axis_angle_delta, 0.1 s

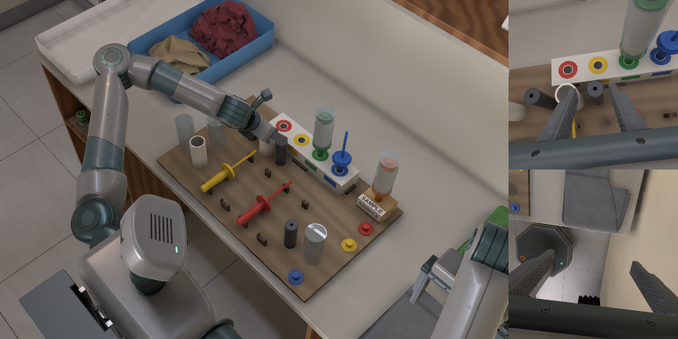R 379 -468 478, 0 0 -100, 0 -100 0, 128. L 648 246 171, 60 1 -80, 1 -100 0, 53. Base. Camera -145 -535 1461, 41 45 -80, 74 -67 0

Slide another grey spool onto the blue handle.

right position: 0.0 0.0 0.0; rotation: -0.99 -0.05 -0.15 0.1
left position: 1.0 6.4 -0.2; rotation: 0.03 1.00 0.00 9.3
base: 0.0 0.0 0.0
